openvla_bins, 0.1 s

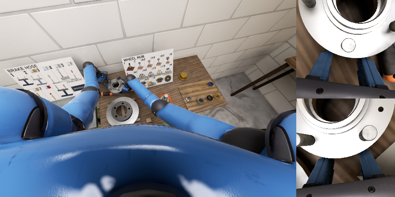R -212 -82 902, -39 25 89, 33 -86 38, 45. L -361 -132 919, 39 49 78, -33 86 -38, 45. Base. Camera 823, 0 -40 -92

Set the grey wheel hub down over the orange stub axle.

128 124 119 128 128 128 121 128 124 119 128 128 128 120 128 128 128
